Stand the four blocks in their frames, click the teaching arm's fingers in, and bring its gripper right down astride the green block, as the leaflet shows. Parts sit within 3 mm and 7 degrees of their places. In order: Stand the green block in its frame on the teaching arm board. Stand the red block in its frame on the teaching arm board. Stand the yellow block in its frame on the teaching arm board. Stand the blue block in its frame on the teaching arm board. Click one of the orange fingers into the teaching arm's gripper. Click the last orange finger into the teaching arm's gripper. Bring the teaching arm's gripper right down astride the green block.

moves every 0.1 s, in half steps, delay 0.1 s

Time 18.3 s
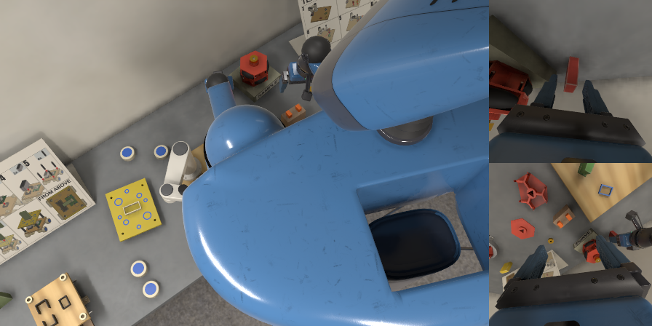C566 R530787441486597518401488488094e582765374 L463838481494583556401500490050e483753379

L500500500500500500460
L500500500500500500460
L500500500500500500470
hold
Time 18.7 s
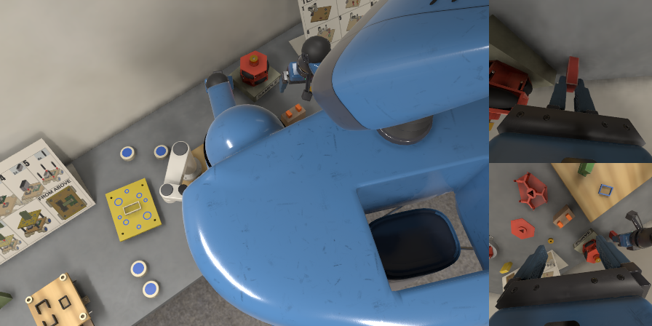C566 R530787441486597518401488488094e582765374 L463838481494583556401500490019e483753379

hold
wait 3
L500488500
L500474500
L500452500
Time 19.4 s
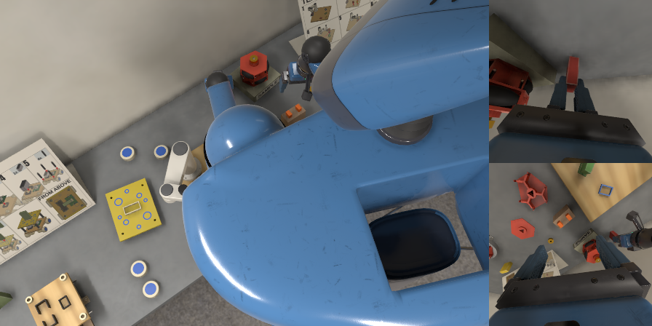C566 R530787441486597518401488488094e582765374 L463837481494583556401500490019e484754378

L502436500
L502432500
L500440500
L500456500
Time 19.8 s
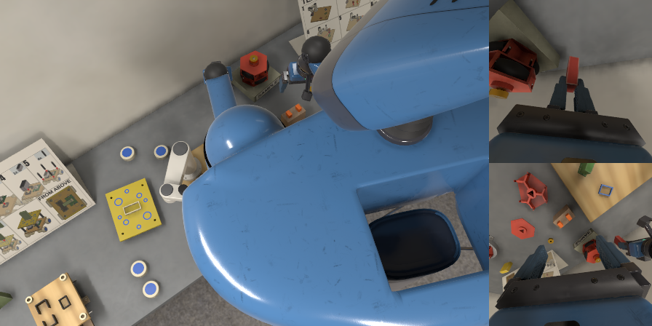C566 R530787441486597518401488488094e582765374 L463823481494582556401500490019e485758373

L500472500
L500484500
hold
hold
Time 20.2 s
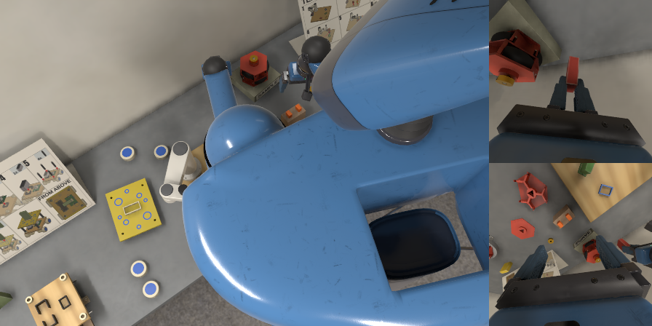C566 R530787441486597518401488488094e582765374 L463818481494583556401500489019e485759371

hold
B499496503
B498488509
B497479515
B496472520
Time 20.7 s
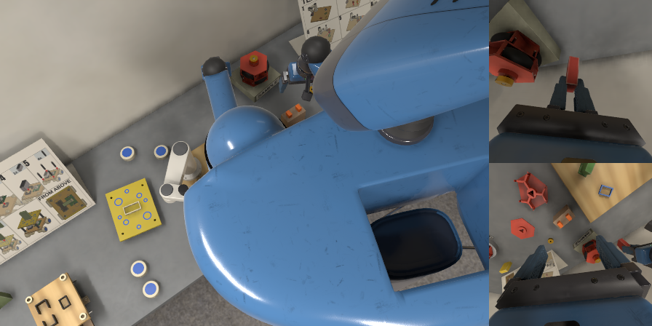C566 R530787441486597518401489487094e583765374 L463818481494583556401500489019e487759370

B495464525
B494458530
B493453534
B493449537
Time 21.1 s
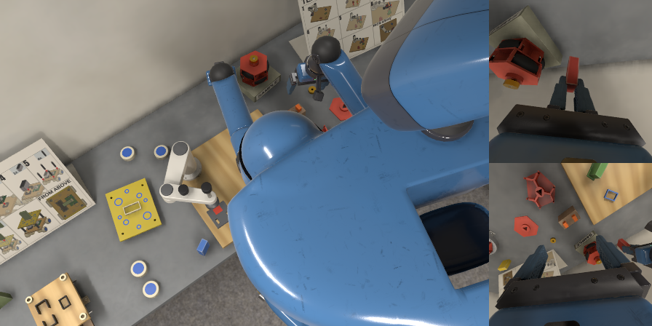C566 R535787440485597517403488481094e594765378 L466818475490583556402500482019e499759366

B493446538
B493445539
B492445540
B492446539
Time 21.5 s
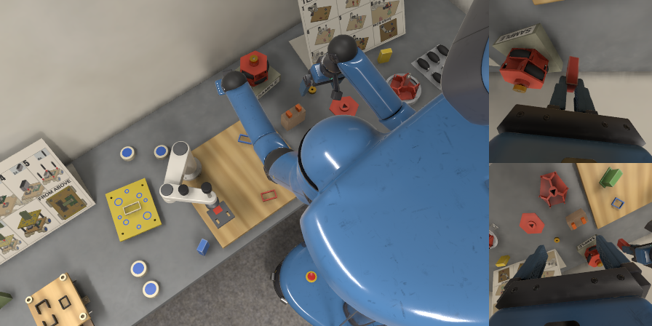C566 R546787440483597515406488468094e611765385 L473818465483582554405500469019e517759362

B493448537
B494452534
B494458531
L496502501 B495464527
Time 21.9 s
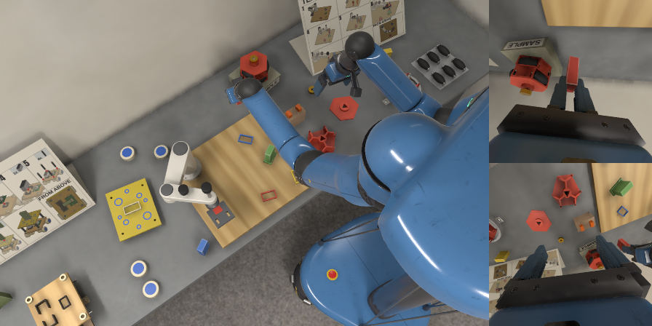C566 R555787440481597513410488459094e626765393 L479818458477582552408500460019e535759360

B496470522
B496478515
B497487509
hold
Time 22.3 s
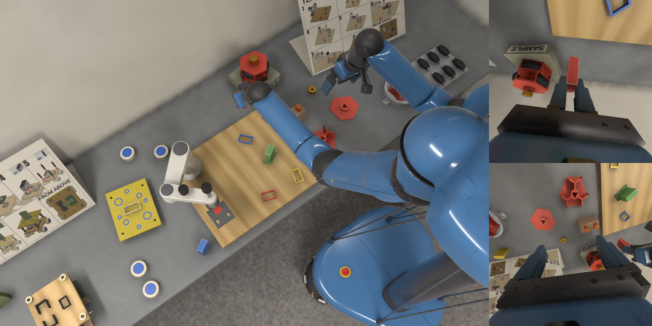C566 R561787442480597511413488451094e634765399 L484818454473583550412499453019e546759360

hold
hold
hold
hold
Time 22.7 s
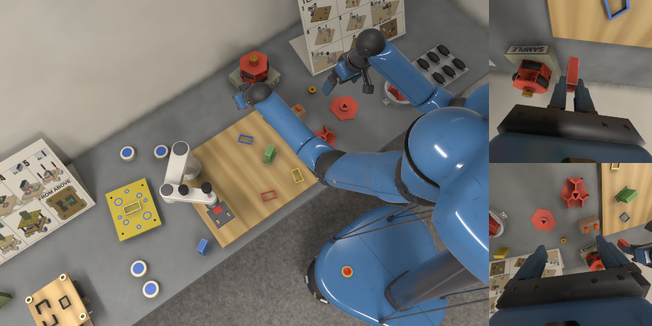C566 R561787441480597511414488451094e635765399 L484818453473583549412500452019e547759360

hold
L509484478497490497500
L512472450495478495500
L516468433494470493500
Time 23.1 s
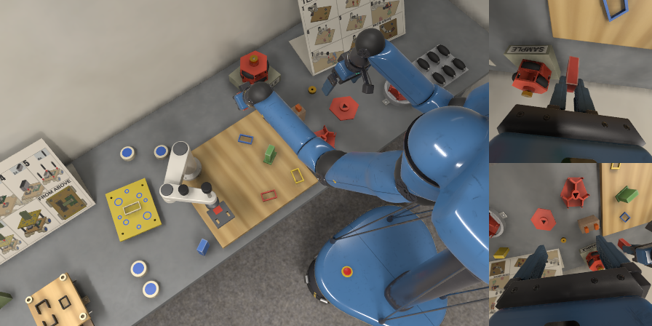C566 R561787442480597511414488451094e635765399 L485818452473583549413500451019e548760358

L518466422494464493500
L521474418494462493500
L523484417494460493500
L523498415493460495500
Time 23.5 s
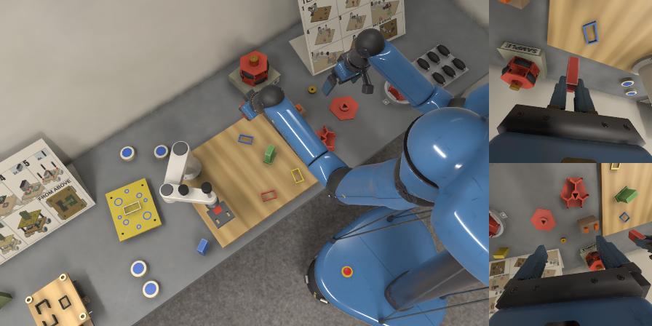C566 R561787441481597511414488451094e635765399 L489810435466586537429502429019e556765348

L522510413493462495500
L522518411495462497500
L524522411496460499500
L524524411497460503500
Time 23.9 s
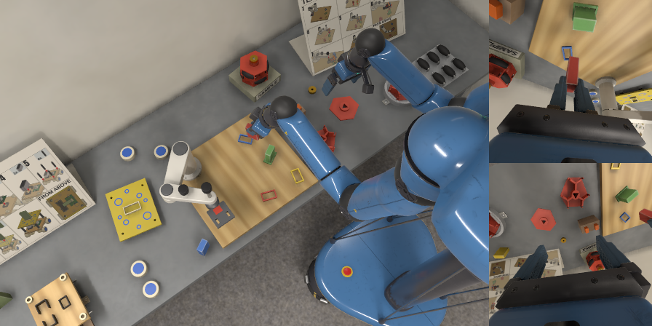C566 R561787442480597511414488451094e635765399 L494811416460589522453501412019e563769338

L524522411499460504500
L524522411499462504500
L522524413499462504500
L521526416499462506500
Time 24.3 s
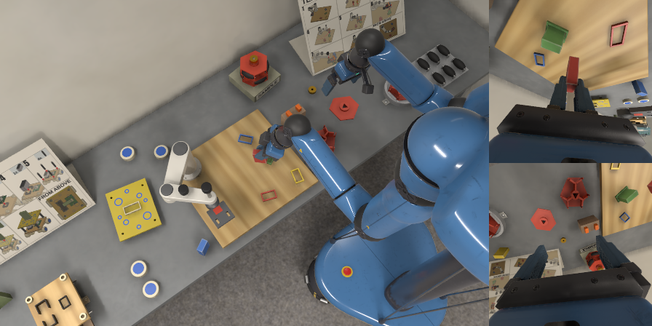C566 R561787441480597511414488451094e635765399 L499816396453588508482499402019e572771326

L521526418500462508500
L518532431500464510500
L513538446500466510500
L509538465500474508500
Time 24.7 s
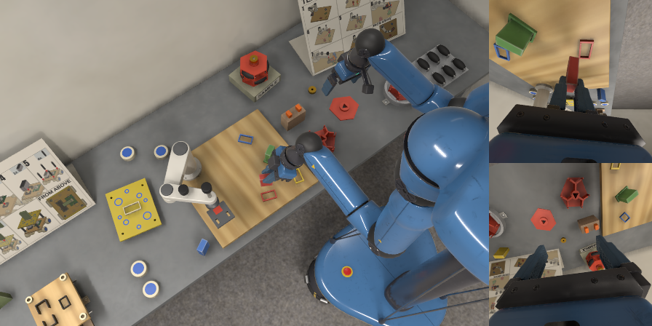C566 R561787441480597511414488451094e635765399 L503823378448585493511499401019e578771316

L504530483499482506500
L501516496
L500504500
hold
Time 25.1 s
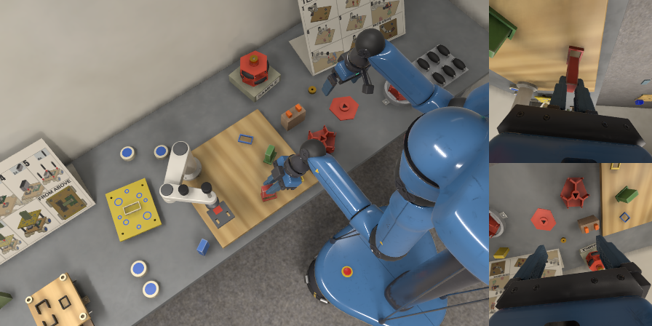C566 R561787441480597511414488451094e635765399 L505829373445582485525500403019e579771315

hold
hold
L500500500
hold
hold
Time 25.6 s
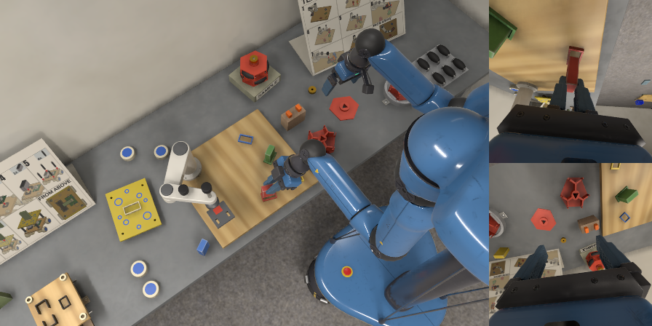C566 R561787441480597511414488451094e635765399 L504829373445583486525500403019e579771315

hold
L504506499
L505512497
L503516497
L502516500
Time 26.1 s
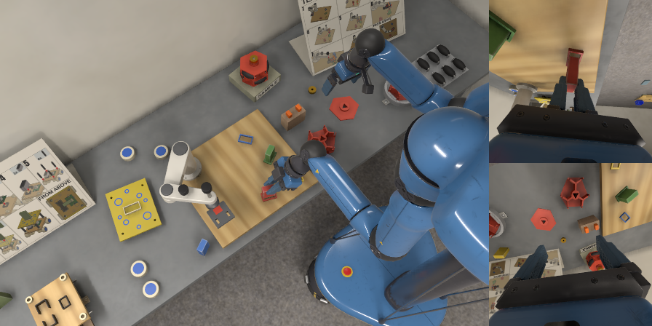C566 R561787441480597511414488451094e635765399 L505831373445582485525500403019e579771315

L500514500
L500512500
hold
L502504500502500500500
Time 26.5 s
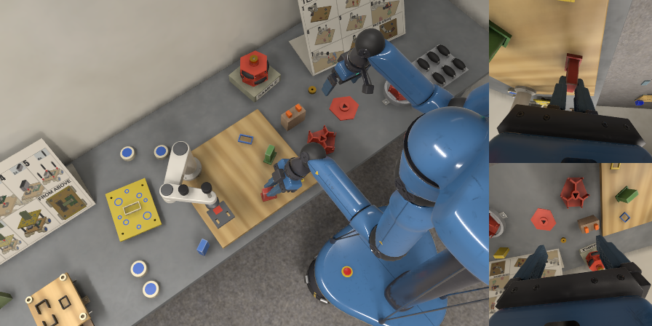C566 R561787441480597511414488451094e635765399 L505834373445582485525499403019e579771315

hold
hold
L500504500500500498525
hold
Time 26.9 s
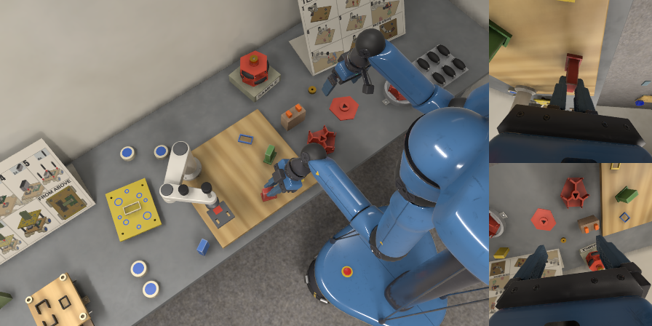C566 R561787441480597511414488451094e635765399 L505834373445582486525500403019e579771315

hold
hold
hold
hold
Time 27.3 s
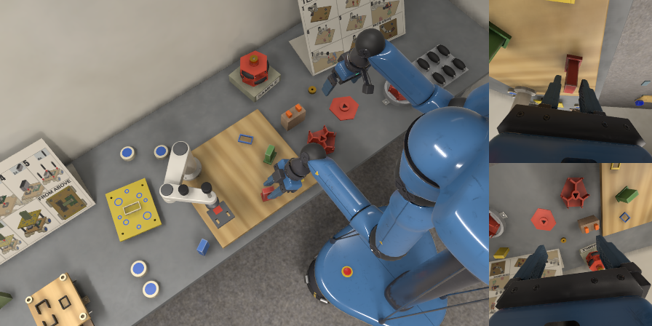C566 R561787441480597511414488451094e635765399 L505834373445583486525500403036e579771315

hold
hold
hold
R516512519498504498476 L500472500
R535526539497506497500 L499450496
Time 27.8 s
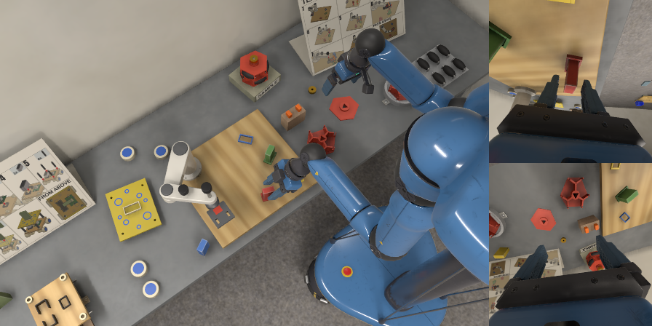C566 R561787441480597511414488451094e635765399 L505834373446583486525500403044e579771315

R549536555497508497500 L500452480503498493500
R557542565495510497500 L493464459505496485500
R560542569495512495500 L472468445508494478500
R559542567495512495500 L450468441511494473500
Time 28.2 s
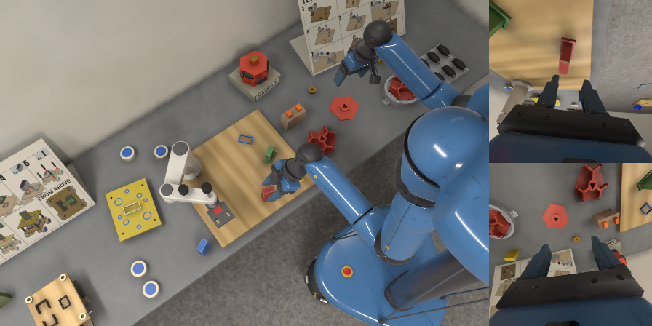C566 R571795453483598509411489457077e640766402 L504825368451586487526500404044e582770312

R557544567497510495500 L439472444510494471500
R557546567497510495500 L441476445510494471500
R558544569497512495500 L471482443508494472500
R560542569497512495500 L509488437508492472500
